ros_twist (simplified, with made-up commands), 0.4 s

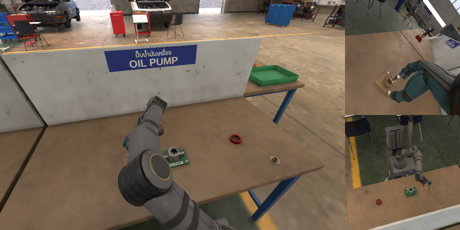R 485 176 908, 1 -1 -100, -5 100 -1, 44, tips 12 11 104, 20 67 105, 5 67 105. Base. Camera 23 137 1434, 76 -20 -62, -25 -97 0

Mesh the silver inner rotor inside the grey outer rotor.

twist: {linear: {x: 0.005, y: 0.056, z: -0.026}, angular: {x: 0.01, y: 0.02, z: 0.00}}
gripper: {position: 0.044}
thumb: {thumb_x: 0.000, thumb_y: 0.000, thumb_z: 0.000}
index: {index_x: 0.000, index_y: 0.000, index_z: 0.000}
middle: {middle_x: 0.000, middle_y: 0.000, middle_z: 0.000}
cmd_vel: {linear: {x: 0.000, y: 0.000}, angular: {z: 0.000}}
